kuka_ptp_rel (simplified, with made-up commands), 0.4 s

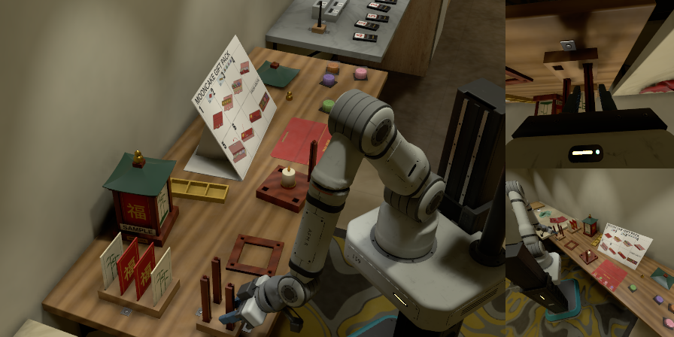R joints -9 33 131 -99 41 157, 535 -67 79, 41 -59 -70, 82 57 0, 34. Torso joints 513. Base. Camera 1015 732 1242, -44 -65 -62, -83 56 1

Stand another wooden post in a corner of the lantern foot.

PTP_REL {A1 0.02, A2 0.03, A3 -0.07, A4 0.03, A5 -0.02, A6 -0.08}
GRIP(0.3)
